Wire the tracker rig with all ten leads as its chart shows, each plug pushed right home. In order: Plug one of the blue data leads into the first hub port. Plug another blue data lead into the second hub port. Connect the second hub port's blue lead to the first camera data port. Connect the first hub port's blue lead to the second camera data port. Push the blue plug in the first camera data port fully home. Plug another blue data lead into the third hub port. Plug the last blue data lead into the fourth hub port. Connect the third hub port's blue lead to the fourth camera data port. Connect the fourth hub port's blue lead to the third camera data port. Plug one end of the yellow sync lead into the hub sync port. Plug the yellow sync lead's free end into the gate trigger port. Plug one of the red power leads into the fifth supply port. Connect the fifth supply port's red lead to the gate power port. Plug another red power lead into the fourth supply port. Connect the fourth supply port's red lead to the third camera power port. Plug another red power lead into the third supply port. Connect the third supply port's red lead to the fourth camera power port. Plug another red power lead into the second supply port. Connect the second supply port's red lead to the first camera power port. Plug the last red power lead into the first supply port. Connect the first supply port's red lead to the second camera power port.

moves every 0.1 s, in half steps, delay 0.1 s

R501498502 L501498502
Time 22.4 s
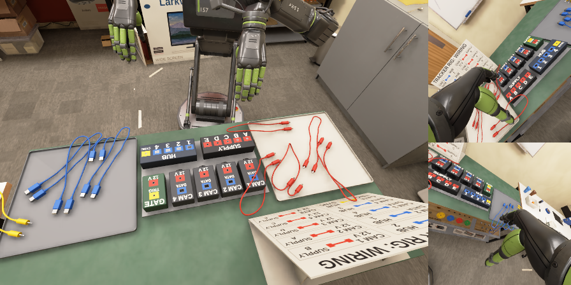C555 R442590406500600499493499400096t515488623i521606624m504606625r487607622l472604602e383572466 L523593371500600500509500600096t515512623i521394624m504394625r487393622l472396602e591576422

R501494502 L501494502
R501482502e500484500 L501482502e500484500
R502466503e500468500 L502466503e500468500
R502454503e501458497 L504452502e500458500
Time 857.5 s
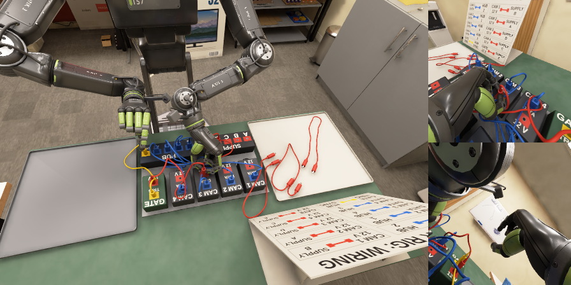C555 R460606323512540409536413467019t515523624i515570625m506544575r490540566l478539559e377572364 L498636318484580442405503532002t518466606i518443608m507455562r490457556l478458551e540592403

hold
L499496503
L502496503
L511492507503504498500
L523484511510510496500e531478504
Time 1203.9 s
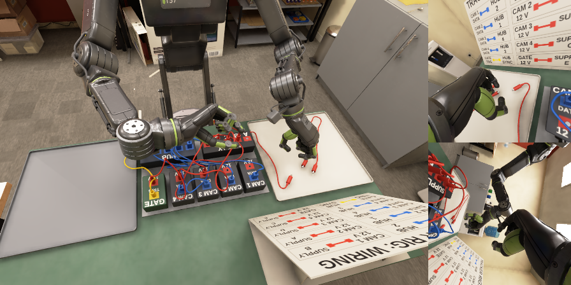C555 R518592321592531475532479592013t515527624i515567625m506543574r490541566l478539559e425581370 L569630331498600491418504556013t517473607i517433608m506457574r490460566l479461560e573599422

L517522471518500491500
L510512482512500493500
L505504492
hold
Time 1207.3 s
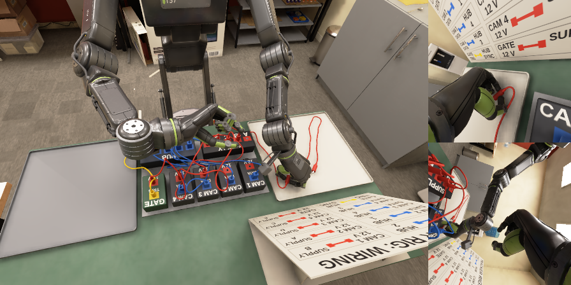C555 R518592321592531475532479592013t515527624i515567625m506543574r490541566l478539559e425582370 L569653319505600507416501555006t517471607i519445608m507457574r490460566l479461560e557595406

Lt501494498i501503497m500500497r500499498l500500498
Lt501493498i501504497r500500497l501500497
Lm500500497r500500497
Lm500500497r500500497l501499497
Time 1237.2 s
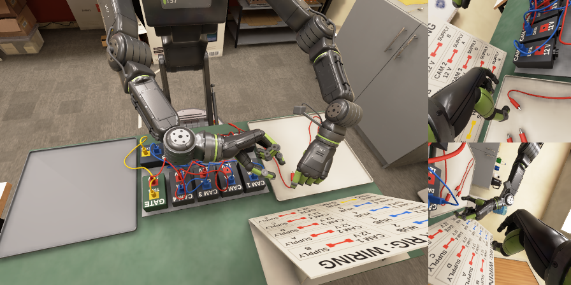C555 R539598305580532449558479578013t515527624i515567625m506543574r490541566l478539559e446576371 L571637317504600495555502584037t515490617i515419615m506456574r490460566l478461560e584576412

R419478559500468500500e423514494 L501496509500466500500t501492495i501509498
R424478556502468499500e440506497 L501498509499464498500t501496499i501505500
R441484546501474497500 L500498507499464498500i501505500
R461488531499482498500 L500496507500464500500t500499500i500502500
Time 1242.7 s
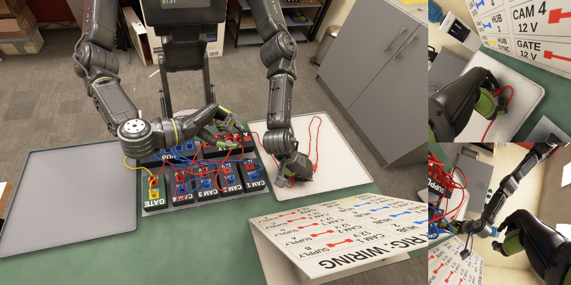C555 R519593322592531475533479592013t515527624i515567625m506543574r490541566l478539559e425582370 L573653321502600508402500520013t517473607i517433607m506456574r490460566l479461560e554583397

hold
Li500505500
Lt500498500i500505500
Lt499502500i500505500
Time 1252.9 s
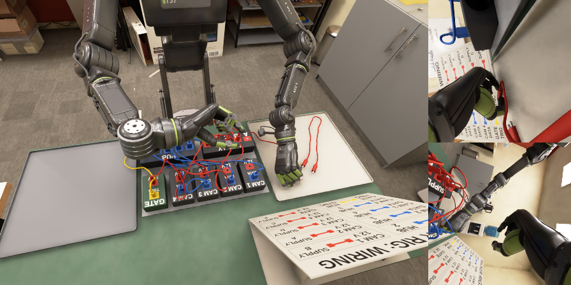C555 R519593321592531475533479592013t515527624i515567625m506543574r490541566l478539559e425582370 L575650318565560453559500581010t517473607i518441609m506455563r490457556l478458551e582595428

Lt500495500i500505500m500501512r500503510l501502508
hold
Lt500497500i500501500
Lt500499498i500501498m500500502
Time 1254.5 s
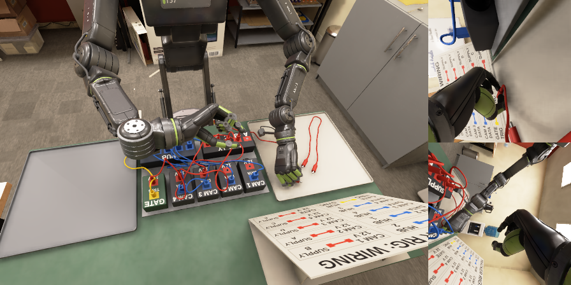C555 R519593321592531475533479592013t515527624i515567625m506543574r490541566l478539559e425582370 L575650318565560453559500581002t518467607i518444608m507456565r490459557l479460553e582595428

hold
hold
L500500500m500499499r500499499l500499499
hold
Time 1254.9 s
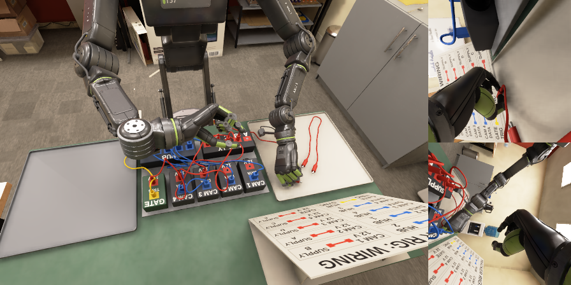C555 R519593321592531475533479592013t515527624i515567625m506543574r490541566l478539559e425582370 L575651318565560453559500581003t518467607i518444608m507455563r490458557l478459552e582595428

L499500503
hold
hold
Lt501494496i502509495
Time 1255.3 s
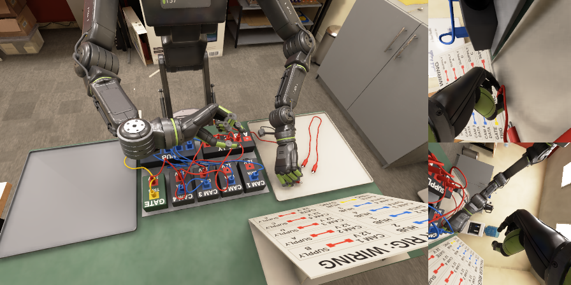C555 R519593321592531475533479592013t515527624i515567625m506543574r490541566l478539559e425582370 L575651318565560453559500581003t517467607i518444608m507455562r490458556l478458551e582595428

Lt501491494i503512492m500500501
Lt501490494i503513492
Lr500499500
Li503512493
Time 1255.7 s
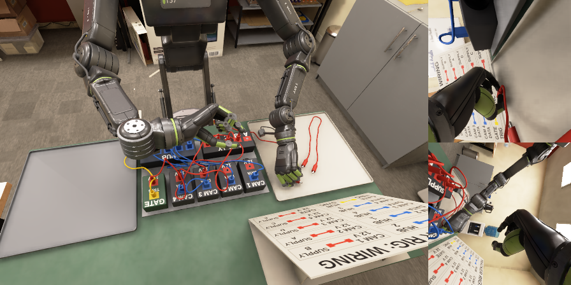C555 R519593321592531475533479592013t515527624i515567625m506543574r490541566l478539559e425582370 L575651318565560453559500581003t518467607i518444608m507455563r490457556l478458551e582595428

hold
Lt501488493i503515491
Lt502484490i504518488
Li504518487
Lt502482489i504520487m500500499
hold
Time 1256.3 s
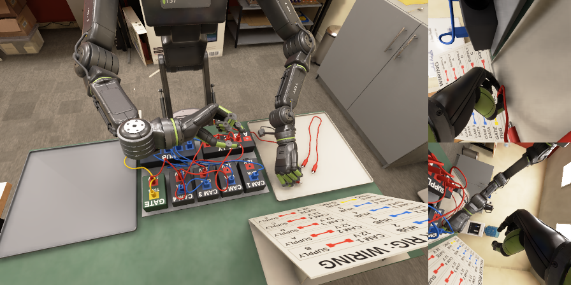C555 R519593321592531475533479592013t515527624i515567625m506543574r490541566l478539559e425582370 L575651318565560453559500581003t518467607i519444608m507455563r490457556l478458551e582595428

L498496501
L498492501t502481488i504520486
L499484503
L498476501
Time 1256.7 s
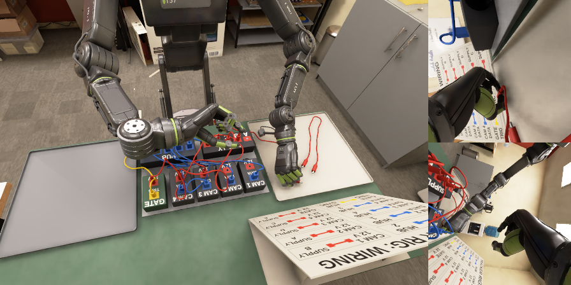C555 R519593321592531475533479592013t515527624i515567625m506543574r490541566l478539559e425582370 L575650318565560453559500581003t518467608i519444609m507455562r490457556l478458551e583594428

L498476501
L498480501
hold
L498494501
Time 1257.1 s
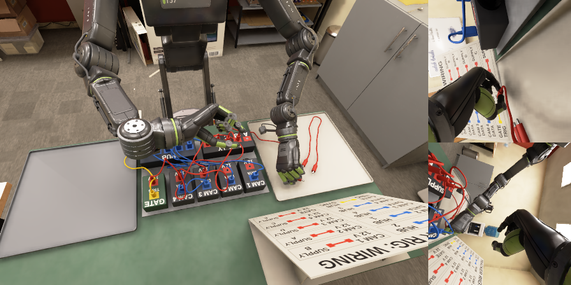C555 R519593321592531475533479592013t515527624i515567625m506543574r490541566l478539559e425582370 L575646318565560453559500581003t518467608i519444609m507455562r490457556l478458551e584593428

hold
hold
L499490503502496503500
L500484504505492509500
L501478506509486515500
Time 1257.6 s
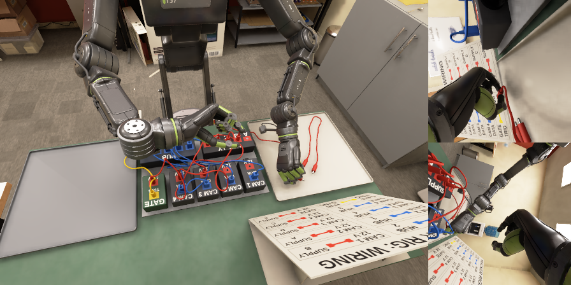C555 R519593321592531475533479592013t515527624i515567625m506543574r490541566l478539559e425582370 L575646318564561454558500581003t518467608i519444609m507455562r490457556l478458551e585593428

L502474511513482520500
L504468510514480522500e512472485
L505466511513478525500e512472485
L505466511511478526500
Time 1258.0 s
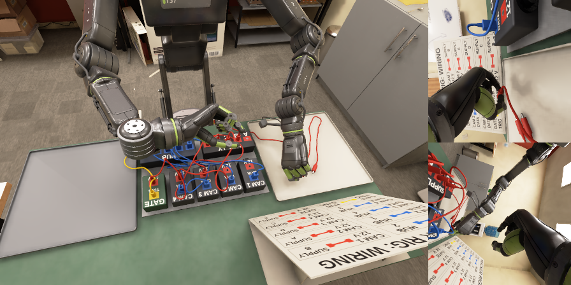C555 R519593321592531475533479592013t515527624i515567625m506543574r490541566l478539559e425582370 L576641320560573467547501588003t518467608i519445609m507455562r490457556l478458551e587588426

L505468511511478526500
L503470512510478527500
L498474513509476525500
L496482512508476524500
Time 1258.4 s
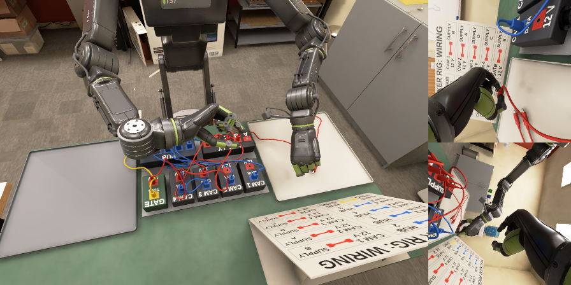C555 R519593321592531475533479592013t515527624i515567625m506543574r490541566l478539559e425582370 L577635323548586483532501595003t518467608i519445609m507455562r490457556l478458551e589584425

L492484510505476523500
L493486511503474524500
L491488512503474524500
L491488512501474525500
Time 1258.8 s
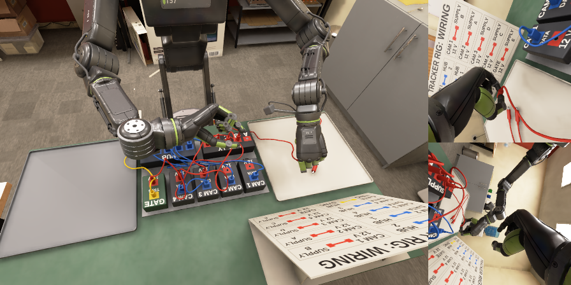C555 R519593321592531475533479592013t515527624i515567625m506543574r490541566l478539559e425582370 L575632326531595495510501599003t518467608i519445609m507455562r490457556l478458551e589584425

L491488512499474524500
L494488513499474524500
L494488513499476524500
L492488514496476524500
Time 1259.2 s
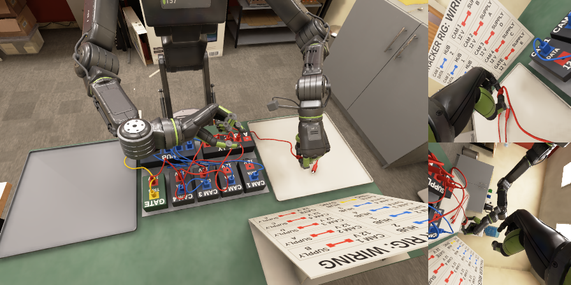C555 R519593321592531475533479592013t515527624i515567625m506543574r490541566l478539559e425582370 L573631328515599499493502600003t518467608i519445609m507455562r490457556l478458551e589585426

L491490515496474524500
L492490514496474524500
L492490514493474523500
L490490514490474522500
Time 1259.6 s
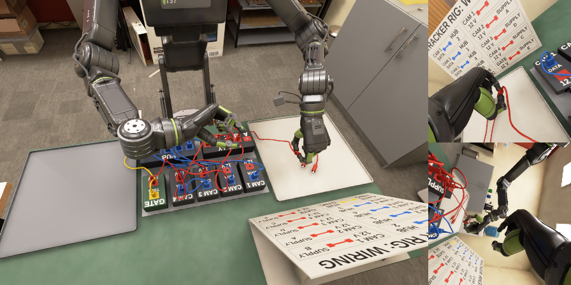C555 R519593321592531475533479592013t515527624i515567625m506543574r490541566l478539559e425582370 L571629331496600497474502596003t518467608i519445609m507455562r490457556l478458551e590587429

L485490514490474522500
L479492511490476522500
R498498501 L475496509489476521500e495514515
R505500497500504500500 L471498506487474520500
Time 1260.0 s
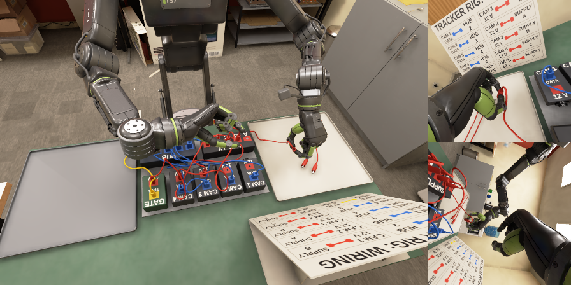C555 R519593322592531475533479592013t515527624i515567625m506543574r490541566l478539559e425582370 L568627333481597488455502589003t518467608i519445609m507455562r490457556l478458551e591590434

R514500492500508500500 L471496506485474521500t502480487
R526506481500512500500 L468498506485476521500
R538506474500516500500 L468498506486476518500
R545508470500518500500 L469498507484474517500
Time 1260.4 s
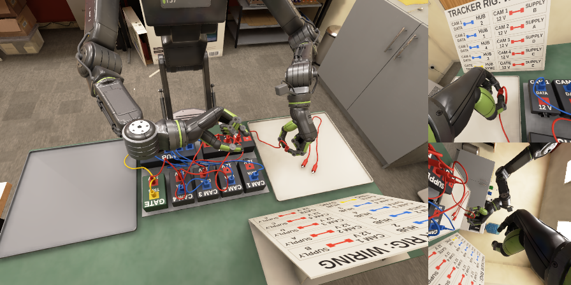C555 R522594319590531470537479590013t515527624i515567625m506543574r490541566l478539559e428582370 L561627334469591472438503578003t518467608i519445609m507455562r490457556l478458551e588595438

R547510469500520500500 L468498508483474518500
R547510469500520500500 L466498507480474517500
R544508468500520500500 L466498507481476514500
R544508468500520500500 L467502504484480512500
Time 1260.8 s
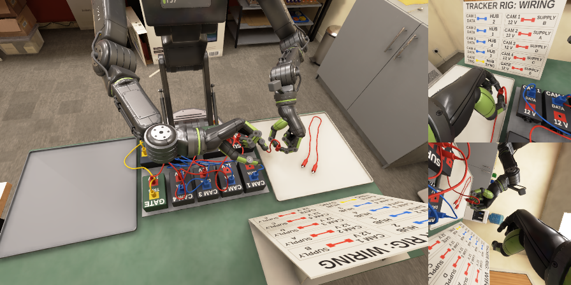C555 R533596311585531458549478584013t515527624i515567625m506543574r490541566l478539559e439579371 L554626334464582454423503564003t518467608i519445609m507455562r490457556l478458551e582603442

R541508472498520501500 L468506501487482510500
R532504480498514501500 L468508498491488505500
R518502487500510500500 L471512495494492501500e471518492
R507500496 L470514493497494502500e475514490
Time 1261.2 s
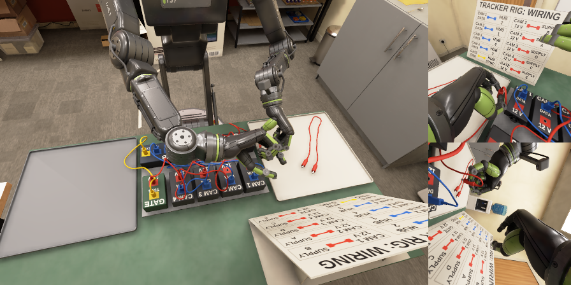C555 R542598304579531447560479577013t515527624i515567625m506543574r490541566l478539559e452572372 L548627334465574442416502553003t517467608i519445609m507455562r490457556l478458551e573610444

L470514493497494502500e470514490
Re496498498 L470514493496494500500e469514491
L472512494496494500500
L479508497498496501500
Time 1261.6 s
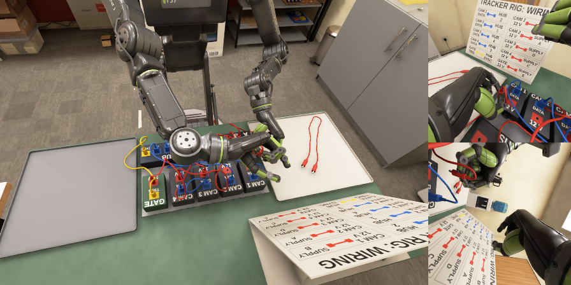C555 R543599303578532446562479576013t515527624i515567625m506543574r490541566l478539559e455569372 L541631331468571438413503549003t517467608i519445609m507455562r490457556l478458551e566614442

L487506498
L493502500500498500500
hold
hold
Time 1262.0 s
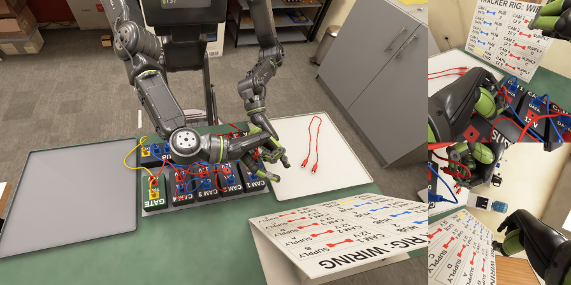C555 R543599303578532446562478576013t515527624i515567625m506543574r490541566l478539559e455569372 L539633330468571437412502547003t517467608i519445609m507455562r490457556l478458551e564615441

hold
hold
L497500499498504501500
L496502498497506499500
L494506499497508499500
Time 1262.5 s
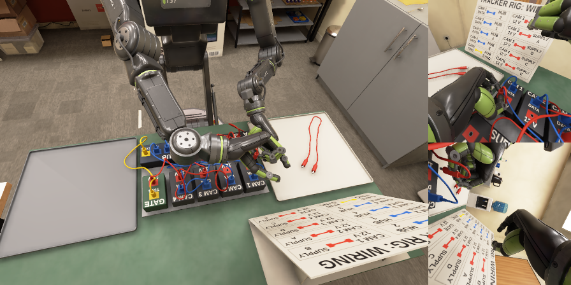C555 R543599303578532446562478576013t515527624i515567625m506543574r490541566l478539559e455569372 L539633330467570437413502548003t517467608i519445609m507455562r490457556l478458551e564615442

L492506495497508499500
L490504492498506501500
L488500488498504501500
L488500488
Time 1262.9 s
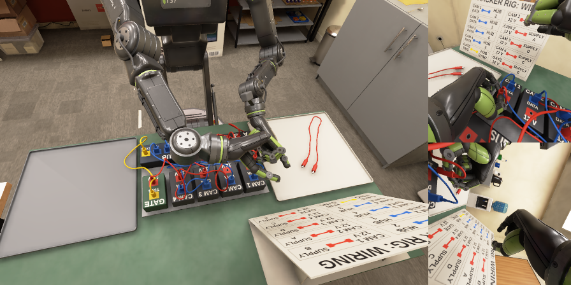C555 R543599303578532446562478576013t515527624i515567625m506543574r490541566l478539559e455569372 L538635329464570438415503552003t517467608i519445609m507455562r490457556l478458551e565615441

L490498487
L491498489
L492498491
L493496493
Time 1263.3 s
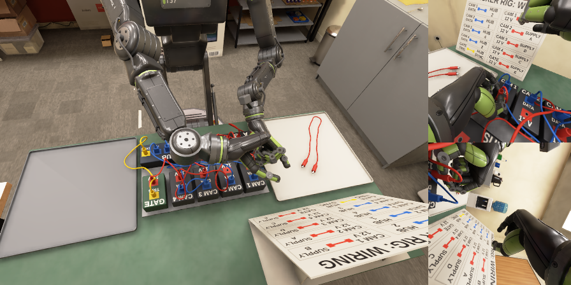C555 R543599303578532446562478576013t515527624i515567625m506543574r490541566l478539559e455569372 L536635326464569438415503553003t517467608i519445609m507455562r490457556l478458551e563615439

L495496496
R496496505
hold
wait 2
L498500504
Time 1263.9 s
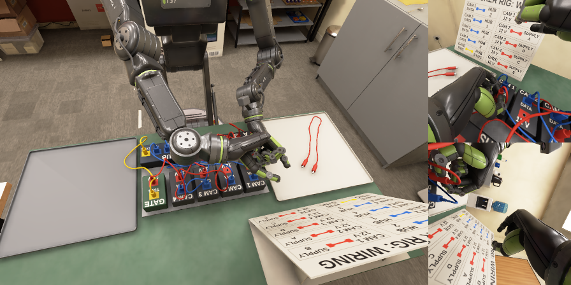C555 R543599303578532446562478576013t515527624i515567625m506543574r490541566l478539559e455569372 L535635325464569438415503553003t517467608i519445609m507455562r490457556l478458551e562615438

L498502504
L498502504499500498500
hold
L497502502
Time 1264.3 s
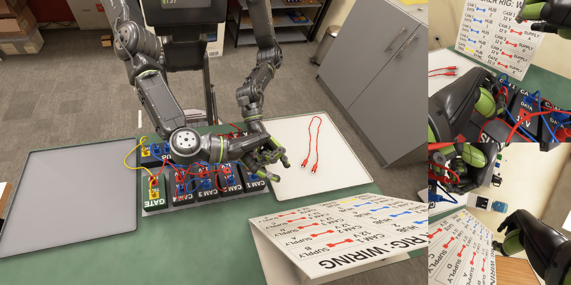C555 R543599303578532446562478576013t515527624i515567625m506543574r490541566l478539559e455569372 L535635325464569437415504553003t517467608i519444609m507455562r490457556l478458551e562615438

hold
hold
hold
L498502504t502479486i504521485
hold
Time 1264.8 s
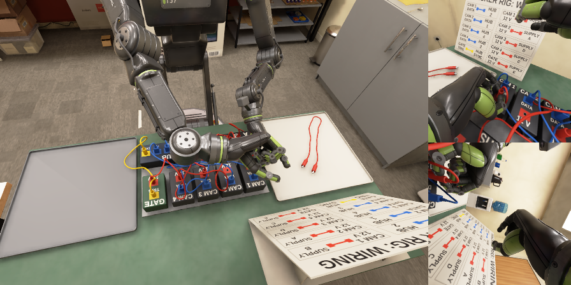C555 R543599303578532446562478576013t515527624i515567625m506543574r490541566l478539559e455569372 L535636325464569437415504553003t517467608i519444609m507455562r490457556l478458551e562615438

L499504503
hold
L498506504
hold
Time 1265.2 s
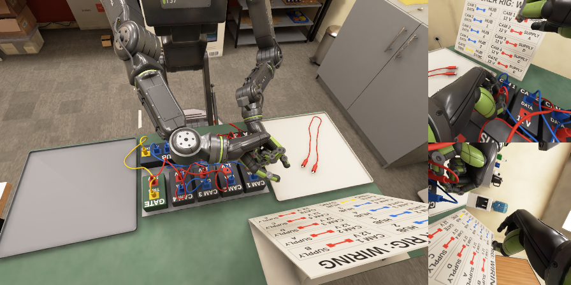C555 R543599303578532446562478576013t515527624i515567625m506543574r490541566l478539559e455569372 L535636325464569437415504553003t517467608i519444609m507455562r490457556l478458551e562615438

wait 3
Lt503475483i505524482
L499506503t503475482i505524481
L499508503
L498510504t503474482i505525481
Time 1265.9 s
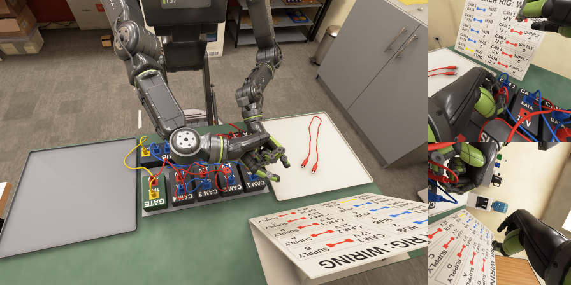C555 R543599303578532446562478576013t515527624i515567625m506543574r490541566l478539559e455569372 L535636325464569437415504553002t518467608i519444609m507455562r490457556l478458551e562615439

L498510504
L498510504
hold
hold
hold
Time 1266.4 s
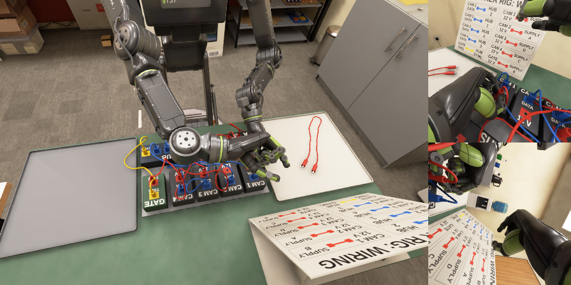C555 R543599303578532446562478576013t515527624i515567625m506543574r490541566l478539559e455569372 L535636325464569437415504553002t518467608i519444609m507455562r490457556l478458551e562615439

Lt504471478i506527477
L499510506i506528476
L499512506
L499514506
L499516506
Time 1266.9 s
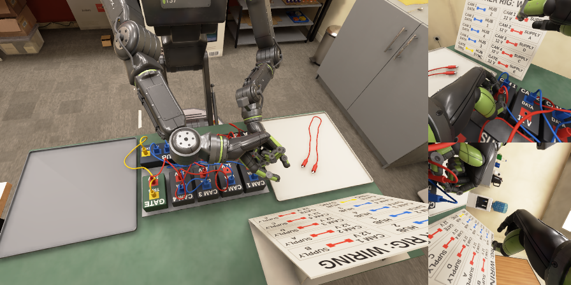C555 R543599303578532446562478576013t515527624i515567625m506543574r490541566l478539559e455569372 L535637325464569437415504553002t518467608i519444609m507455562r490457556l478458551e562615439

hold
hold
hold
hold
L498516504
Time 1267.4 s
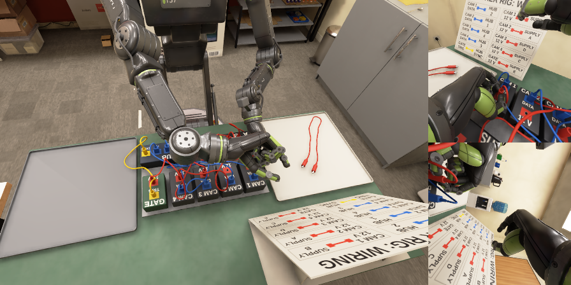C555 R543599303578532446562478576013t515527624i515567625m506543574r490541566l478539559e455569372 L535637325464569437415504553002t519466608i519444609m507455562r490457556l478458551e562615439

L499518506
L497520507
L499520506
hold
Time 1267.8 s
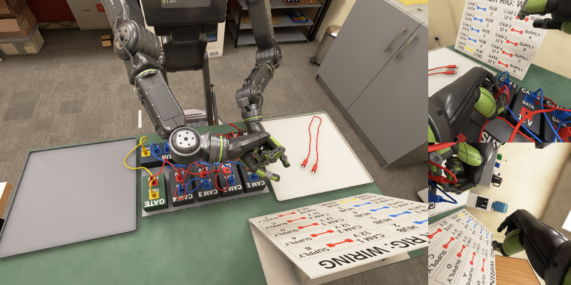C555 R543598303578532446562478576013t515527624i515567625m506543574r490541566l478539559e455569372 L535637325464568437415505553002t520466607i519444609m507455562r490457556l478458551e561616439

hold
hold
L496522505
L497524507
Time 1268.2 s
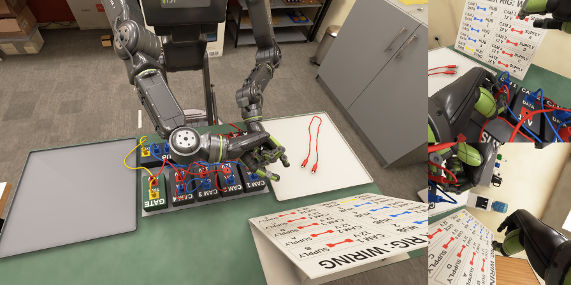C555 R543598304578532446562478576013t515527624i515567625m506543574r490541566l478539559e455569372 L535637325464568436415505553002t520466607i519444609m507455562r490457556l478458551e561616439

hold
L497522507
L496522505
hold
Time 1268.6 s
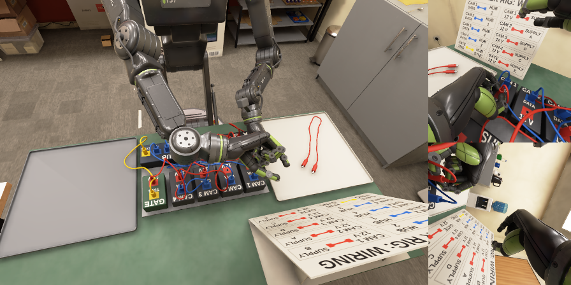C555 R543598304578532446562478576013t515527624i515567625m506543574r490541566l478539559e455569372 L535638326464568436415505553002t521466607i519444609m507455562r490457556l478458551e561616440

hold
hold
hold
hold
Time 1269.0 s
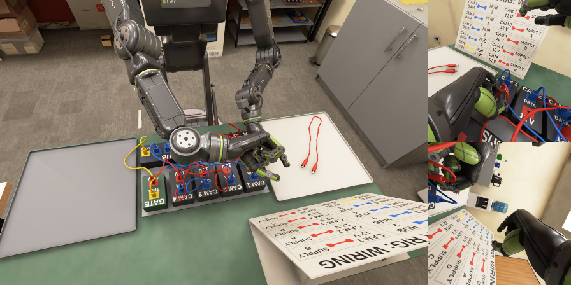C555 R543598304578532446562478576013t515527624i515567625m506543574r490541566l478539559e455569372 L535639326464569437415505553002t522466607i519444609m507455562r490457556l478458551e561616440

hold
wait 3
L497502502502500499500e505496497
L497492502500500500500
L497490502
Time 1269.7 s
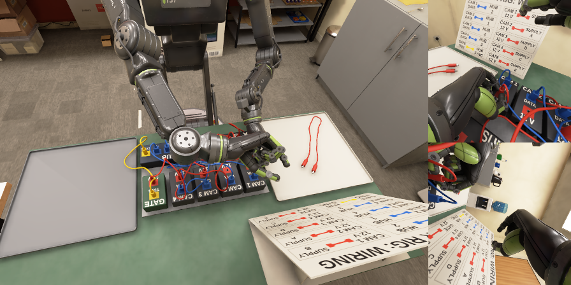C555 R543599303578532446562478576013t515527624i515567625m506543574r490541566l478539559e455569372 L535639326464569437415505553002t521466607i519444609m507455562r490457556l478458551e562616440

hold
Li507529474
L498494501
Lt502472479i507530474
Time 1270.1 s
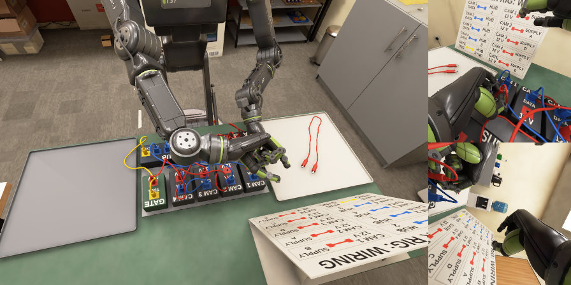C555 R543599303578532446562478576013t515527624i515567625m506543574r490541566l478539559e455569372 L535638326464569437415505553001t520465607i518443610m507455562r490457556l478458551e562615440

L498498501t501476483i506526479m500501502r500501501l500501501
L498502501t499488493i502511490m500501506r500500503l500500503
Lt498502499i500495496m500503508r500502508l501502507
Lt497506499i499491497m500501507r500502505l501501504
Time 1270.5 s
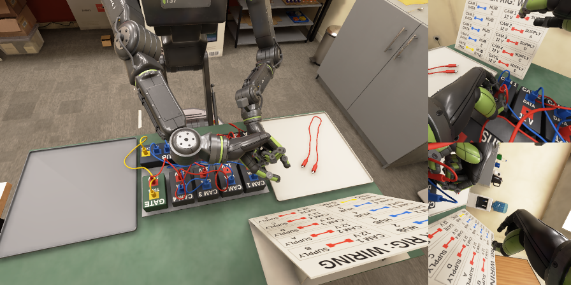C555 R543599303578532446562478576013t515527624i515567625m506543574r490541566l478539559e455569372 L535638326464568436415505553001t520465607i518443610m507456565r490457557l478459552e562615440

L500500504t497508500i499490499r500501503
L503496508t498507501i499493501m500500502r500500502l500500502
L505488511i500498501m499499503r500500502
L508484514t500502500i500501500
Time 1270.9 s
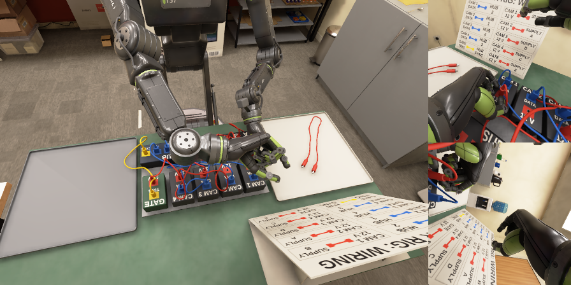C555 R543599303578532446562478576013t515527624i515567625m506543574r490541566l478539559e455569372 L536638326464569437415505553012t517472606i517433607m507457571r490459563l479460557e562615441

L513480513t501499500r500500502
L519474507m500500501l500501501
L523468500r500501501
L527462495t500499500
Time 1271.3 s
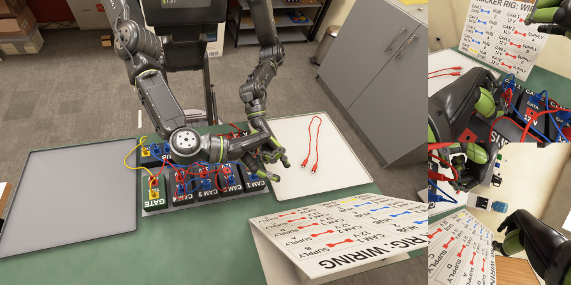C555 R543599303578532446562478576013t515527624i515567625m506543574r490541566l478539559e455569372 L539634329464568437415505553013t517473607i517434608m506456574r490459566l478460559e567614442

L528454492e529480487
L526446493l501500500e530476484
L523450495
L516460495
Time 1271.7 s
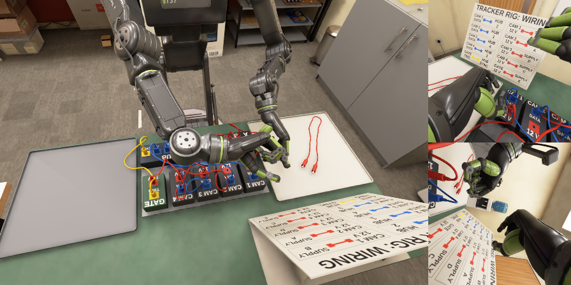C555 R543599303578532446562478576013t515527624i515567625m506543574r490541566l478539559e455569372 L545625327464569437415505553012t517472607i517434608m506457574r490460566l478461559e571611440

L508476497
hold
hold
hold
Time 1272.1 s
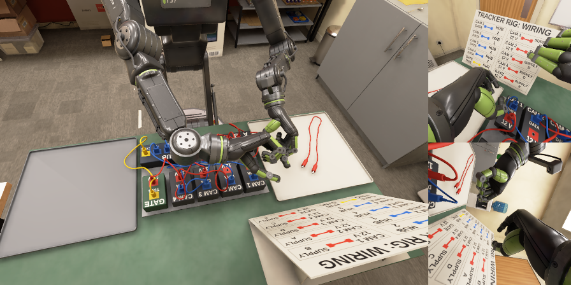C555 R543599303578532446562478576013t515527624i515567625m506543574r490541566l478539559e456568372 L548620326464569437415505553012t517472607i517434608m506457574r490460566l479461559e573609439

L493506504502502499500
L487516506505504497500
L479530508509508495500
L474540511510510494500
L471546511512510493500
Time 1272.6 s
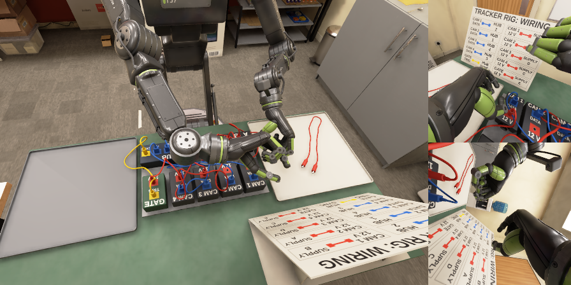C555 R543599303578532446562478576013t515527624i515567625m506543574r490541566l478539559e456568372 L545624327463572440417504556012t517472607i517434608m506457574r490460566l479461559e573609439

L471546511514512492500e496500490
L474538507512512493500e499496487
L480528503510510494500
L483520499509508492500
